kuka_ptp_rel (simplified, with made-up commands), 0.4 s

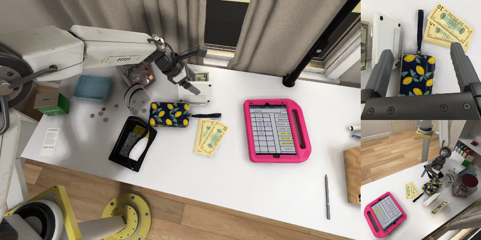R joints -25 46 87 -52 40 -96, 674 153 246, 48 -34 -81, -39 -91 15, 68. Camera 471 -151 783, 16 37 -92, 85 -53 -6

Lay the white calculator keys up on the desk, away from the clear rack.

PTP_REL {A1 -4.02, A2 18.48, A3 -24.24, A4 2.34, A5 11.30, A6 4.26}
